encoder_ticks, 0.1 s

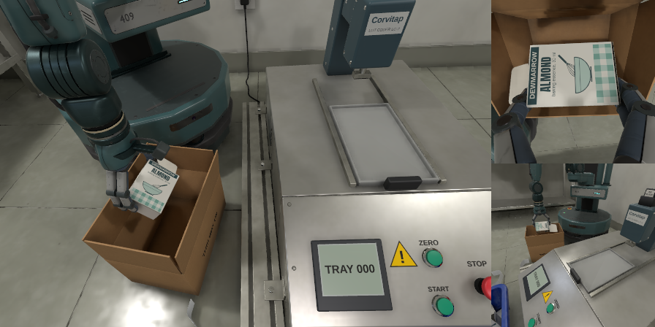R joints 22 13 54 117 1 9 18, 418 -214 251, 0 0 -100, 59 -81 -1, 89, tips 0 -53 123, 10 50 123, -10 50 124. Torso joints 169. Camera 778 -247 614, -52 42 -74, 67 74 -5
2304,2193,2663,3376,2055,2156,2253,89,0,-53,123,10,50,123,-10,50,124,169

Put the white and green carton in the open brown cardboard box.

2309,2187,2784,3299,2058,2119,2246,74,0,-44,124,10,42,124,-10,44,124,169
